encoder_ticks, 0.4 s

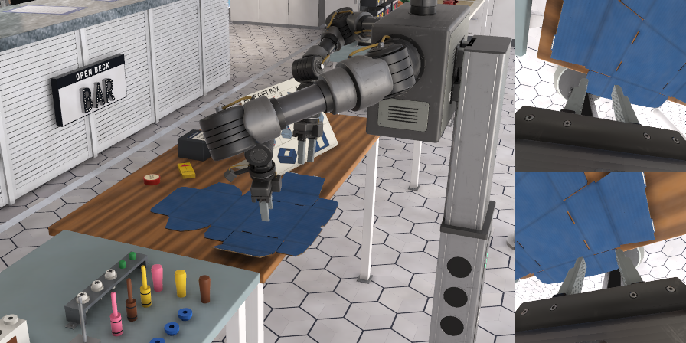R joints 84 37 -115 117 -53 -13 -5, 411 -193 129, -2 23 -97, -21 -95 -22, 49. L joints 71 44 -99 123 -63 -20 -6, 381 200 130, 1 -26 -97, 21 -94 26, 40. Torso joints 848. Base. Camera -248 1702 924, 37 -85 -39, -92 -40 -1
2998,2472,738,3379,1445,1900,1996,49,2854,2554,926,3450,1335,1819,1980,40,848,0,0,2048

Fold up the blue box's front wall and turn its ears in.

2953,2355,802,3241,1446,1946,2394,39,2746,2560,944,3528,1447,1676,2345,18,848,0,0,2048
